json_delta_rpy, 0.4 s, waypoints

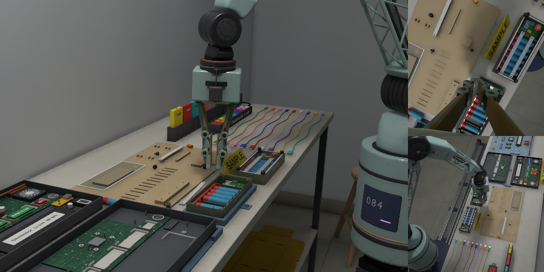R 629 -207 891, 0 -2 -100, -72 69 -2, 11. Base. Camera 1403 696 1299, -61 -74 -28, -78 63 2

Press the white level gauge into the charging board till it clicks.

{"arm": {"position": {"x": -1.5, "y": 43.3, "z": -0.8}, "rotation": {"roll": 1.0, "pitch": 0.3, "yaw": -16.6}, "grip": 0.00}, "base": {"forward": -0.1, "left": 0.0, "turn_left": 0.0}}
